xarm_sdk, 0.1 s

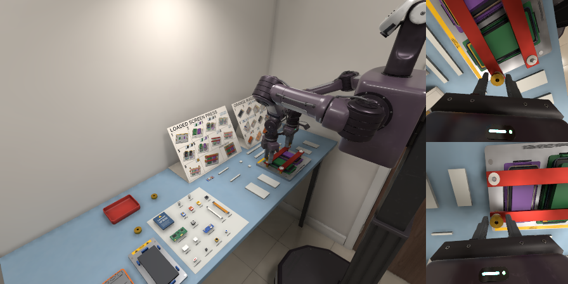R 456 -219 66, 0 0 -100, -4 100 0, 38. L 458 0 66, 0 0 -100, -84 54 0, 38. Base. Camera -40 921 774, 61 -61 -51, -71 -70 -1
right.set_servo_cartesian([455.9, -218.7, 66.1, 179.8, -0.2, -177.9])
right.set_gripper_position(296)
left.set_servo_cartesian([458.2, -0.3, 65.5, -179.9, 0.0, -122.5])
left.set_gripper_position(292)
base.move(0.0, 0.0, 0.0)

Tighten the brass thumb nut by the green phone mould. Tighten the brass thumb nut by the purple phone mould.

right.set_servo_cartesian([457.0, -217.9, 66.1, 180.1, 0.0, -151.4])
left.set_servo_cartesian([458.1, -0.2, 64.8, -180.0, 0.0, -96.0])
